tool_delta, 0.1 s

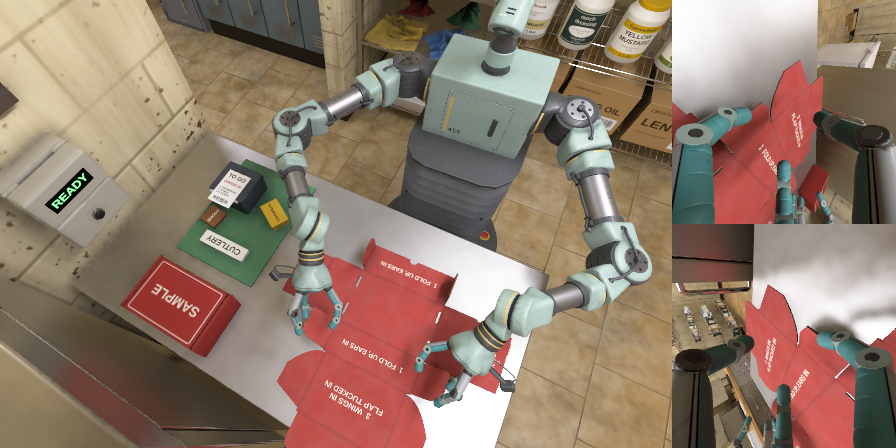R -117 908 232, -3 65 -76, 59 63 51, 79, tips 0 -46 146, 45 23 147, -40 23 146. L 157 907 93, -60 65 -47, -7 -63 -77, 79, tips 0 46 147, 45 -23 147, -40 -23 147. Base. Camera 985, -6 88 48, 100 7 0

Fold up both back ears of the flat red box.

R470494493500499500495t500500500i491501499m500500500 L470506494500499500495t500500500i490499499m500500500 B500500500
